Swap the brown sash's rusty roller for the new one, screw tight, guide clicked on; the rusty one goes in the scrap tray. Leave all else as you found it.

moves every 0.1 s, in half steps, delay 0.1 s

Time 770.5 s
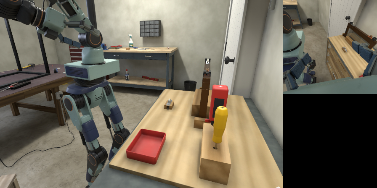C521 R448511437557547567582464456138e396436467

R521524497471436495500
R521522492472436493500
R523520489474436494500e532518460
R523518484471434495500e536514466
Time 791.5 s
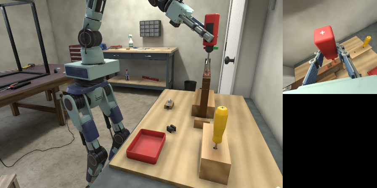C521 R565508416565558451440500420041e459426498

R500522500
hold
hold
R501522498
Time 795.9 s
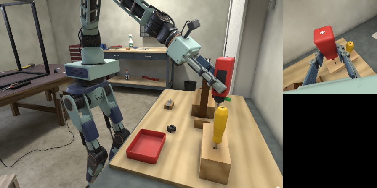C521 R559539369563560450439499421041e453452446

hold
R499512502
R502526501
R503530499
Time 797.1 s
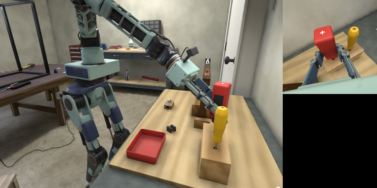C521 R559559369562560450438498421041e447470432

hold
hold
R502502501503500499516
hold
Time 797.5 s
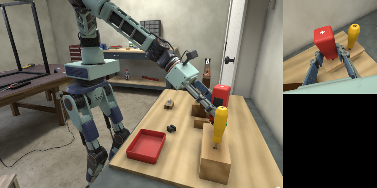C521 R559560369563560450438499421042e447470432

hold
R498502499500500500500
hold
hold
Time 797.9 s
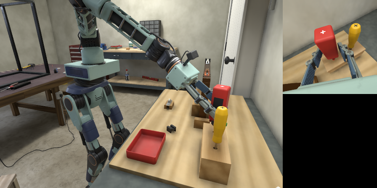C521 R560560369563560450439499421058e447470432

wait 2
R491512505
R484526510502500501500
R475538515502498501500
R474542519502496501500
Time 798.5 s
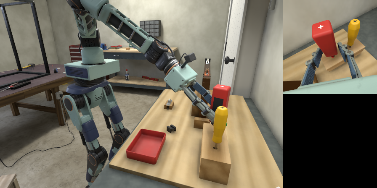C521 R557564371563560451439499421058e443473429

R477536516502498501500
R483526512
R493512506
hold
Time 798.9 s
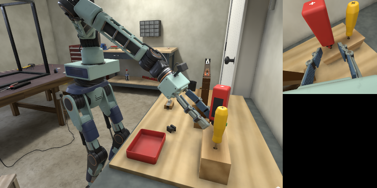C521 R553571374563561452440500420058e439477427

hold
R500500500502500501460
R500500500502500501460
R500500500500500500460
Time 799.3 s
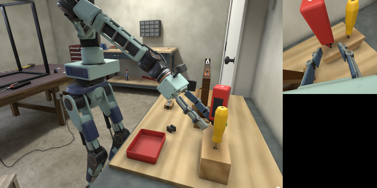C521 R553571374563562453440500420055e439477427

R500500500500500500460
R500500500500500500462
hold
hold
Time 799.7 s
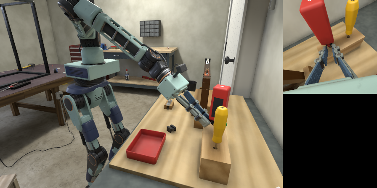C521 R553571374563562453440500420008e439477427

hold
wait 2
R500504500
R499510502
R493510506
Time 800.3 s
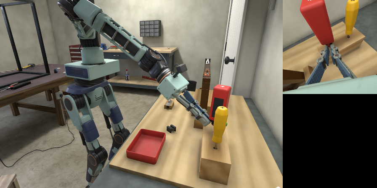C521 R553571374563561452440500420007e439478427

R487510509
R486508511e482504496
R486508511e486502498
hold
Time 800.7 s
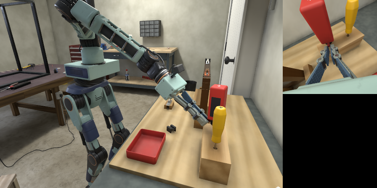C521 R550571375563561452439500420007e435479426

hold
hold
hold
R497504501502500501523
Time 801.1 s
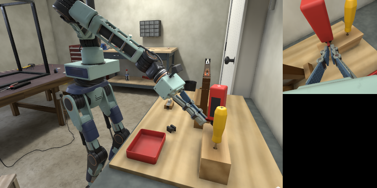C521 R550571376563561452440500420007e435479426

R497502501
R497500501
hold
hold
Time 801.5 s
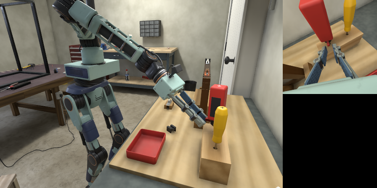C521 R550571376563561452440500420028e435478426

hold
hold
hold
R483496508
R466486515500500500494
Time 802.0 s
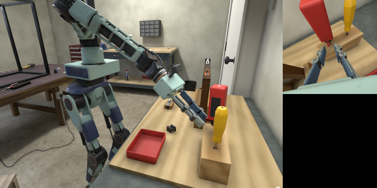C521 R548571377563562453440500420030e434477426

R464464534503504504500
R474446554507508508500
R496434569511510510500
R513430570512514512500
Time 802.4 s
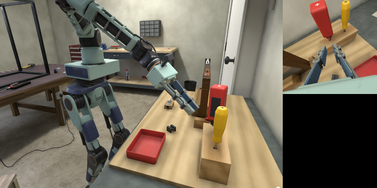C521 R543561387558566452436501423024e433461434

R522424570514514513500e571390598
R526422572514514513500e558410593
R526422572514516513500e538436575
R528426571514514513500e524462553
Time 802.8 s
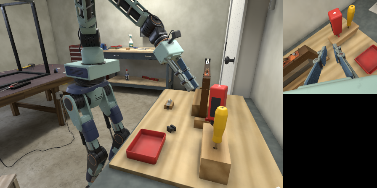C521 R547546400548574453429502430024e443445449

R540432570516514514500e524486529
R552440562516516514500e540506510
R568462543516514514500
R575488520512510512500
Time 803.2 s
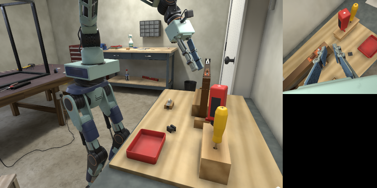C521 R558532414534584457421501439024e453442456

R557510505507508508500
R532516502505504504500
R513508501
hold
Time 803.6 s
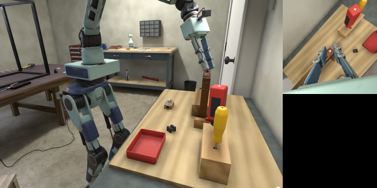C521 R566534415528587460419500442024e462449453

hold
hold
R501512503498500499493
R501524503
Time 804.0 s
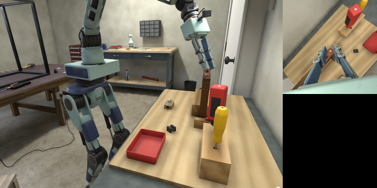C521 R566535415529587459419500442023e462449454

R501526503
R502518501
R499510502
R499506502
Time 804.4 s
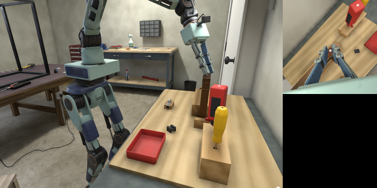C521 R567539416529587459419500442017e463450453

hold
R500506500502500501491
hold
hold
hold
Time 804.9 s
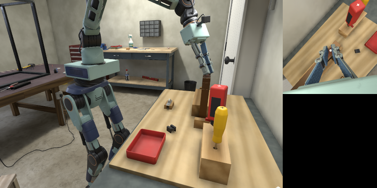C521 R567539416529587460419500442009e463450453

R500504500500500500497
hold
R500504500
hold
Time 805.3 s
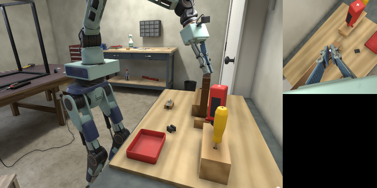C521 R567539416529587459419500442008e463450453

hold
R500488500
R497474501502502501500
R484468506500506500500
R467472513500512500500
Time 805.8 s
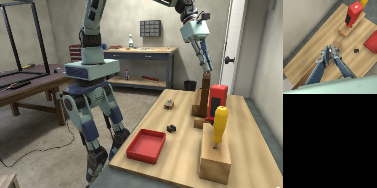C521 R565535416528587459418500443008e462448455

R442486526500524500500
R424504535500532500500e476460533
R430528546499538502500
R443546555499540502500
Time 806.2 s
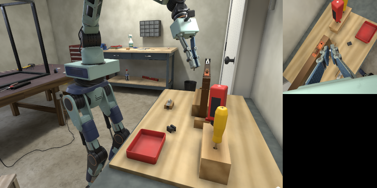C521 R551535423519587454407500463008e457440462

R460564565500538500500
R468572569500538500500
R471576570501538503500
R476576570502538501500
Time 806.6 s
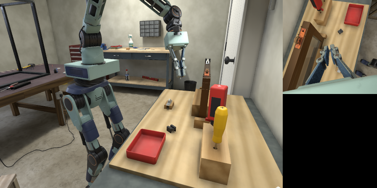C521 R543550438505587450400500491008e466441467

R474576570500538500500e557536505
R474574565500538500500
R478576556502536501500
R484568543500530500500
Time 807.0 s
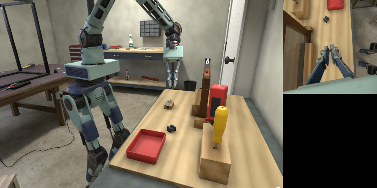C521 R538567452491587451402500519008e479449468

R490554526500522500500
R497536512500514500500
R498518504502508501500
hold
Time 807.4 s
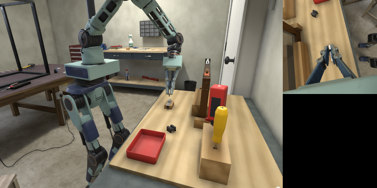C521 R536576456484587453405500531008e485455469

R500498500501500498500
hold
hold
R497508492
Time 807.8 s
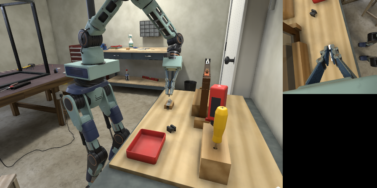C521 R536576456485587453405500531008e485455468

R494516484
R492522479
R494522480
R495520487
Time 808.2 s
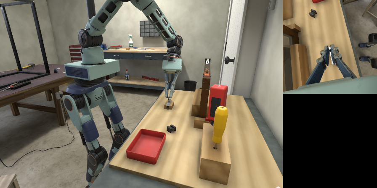C521 R535580452485587453405500531008e485457467

R496516494
R499508497
hold
R500500500
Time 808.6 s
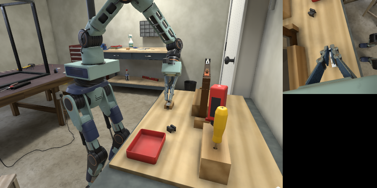C521 R534582451485587453405500531008e486458466

hold
R500502500
R499508502
R499514502e505512494
R499518502
R500518500
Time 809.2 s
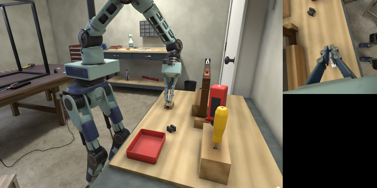C521 R534584451485587453405500531008e487460465

R500510500
hold
hold
hold
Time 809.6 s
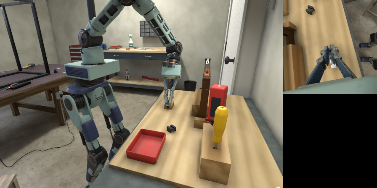C521 R534586451485587453405500531008e487461465

R500502500
R500504500
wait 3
R500502500
R500504500
hold
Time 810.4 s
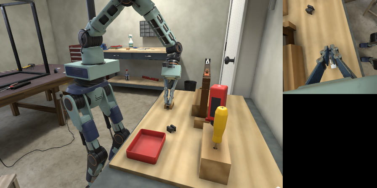C521 R534586451485587453405500531008e488461465

hold
R500504500500500500510
hold
hold
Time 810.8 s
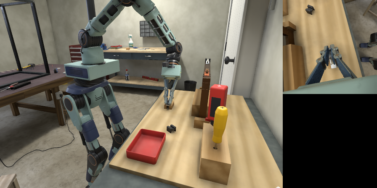C521 R534586451485587453405500531015e488461465

hold
hold
hold
R500486500
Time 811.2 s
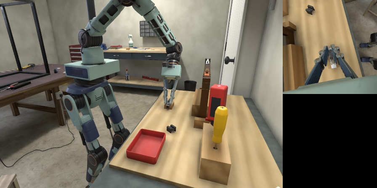C521 R534586451485587453405500531017e488461465

R501466498500500500516
R506438492
R512418484
R524408474502502501500e470468499
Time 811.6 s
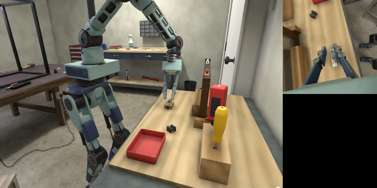C521 R536574449485587453405501531034e483454467

R530412465e476478495
R534414461e480482500
R533414463e486486502
R533414463e489490504
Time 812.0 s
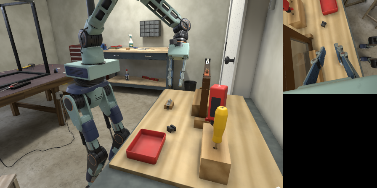C521 R543555441485587454405500532034e478449466

R534414461497502501500e496494503
R537416460
R541422460500502500500
R556436460
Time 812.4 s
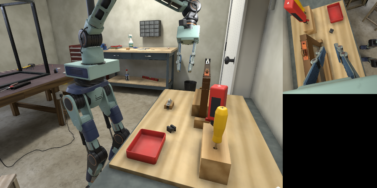C521 R550538434484587453405500532034e477449467

R572454459
R576480465
R570500473
R551514482
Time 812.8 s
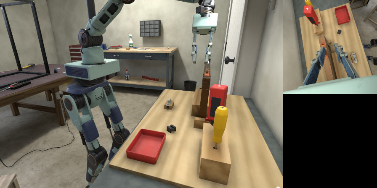C521 R566530425483588455406499533034e491462468

R528518491496500498500
R513512495
hold
hold
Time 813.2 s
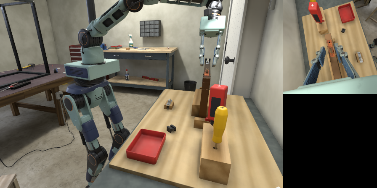C521 R570533424483587454406500534034e495466469

hold
R500512500500500500492
R497526501500502500500
R497530501
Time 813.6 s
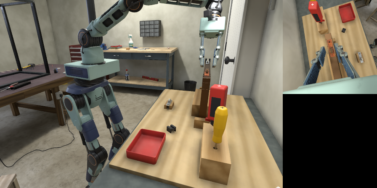C521 R570535424483587454406500534028e495467469

R500524500
R500514500
R500506500
hold
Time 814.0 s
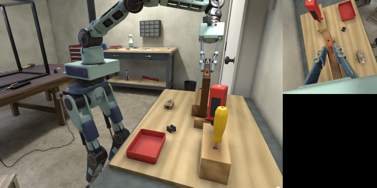C521 R570539424483587453406500534026e495468469

R500500500500500500482
hold
hold
hold
hold
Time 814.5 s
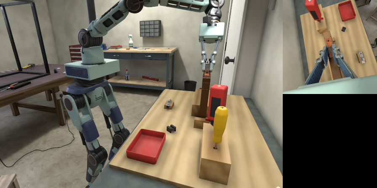C521 R570539424483587453406500534013e495468469

hold
hold
hold
hold
